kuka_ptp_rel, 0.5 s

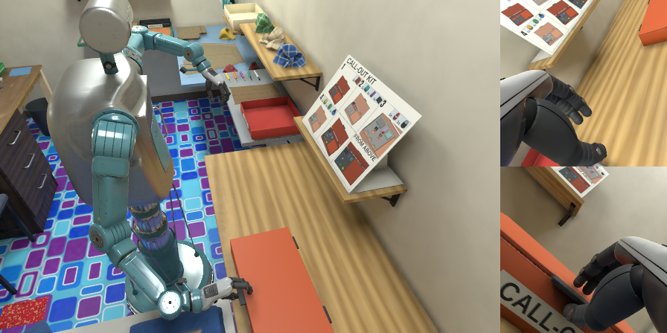R joints -17 7 49 81 113 -54 -105, 316 -491 75, 71 2 -70, 70 2 71, 25, tips 15 27 124, 21 67 126, 4 67 126. L joints 49 88 -51 131 89 -43 2, 372 271 318, 3 -13 -99, -76 64 -11, 39, tips 15 -20 124, 21 -74 125, 4 -74 126. Torso joints 425. Base. Camera 234 -949 1012, 17 73 -66, 97 -23 0

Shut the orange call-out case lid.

R: PTP_REL {A1 0.80, A2 0.08, A3 0.16, A4 -1.94, A5 0.24, A6 -0.68, A7 -1.42}
R: GRIP(25.6)
R: SET_thumb({thumb_x 0.2, thumb_y -0.9, thumb_z 1.1})
L: PTP_REL {A1 0.06, A2 -0.22, A3 0.04, A4 -0.06, A5 -0.15, A6 -0.20, A7 0.15}
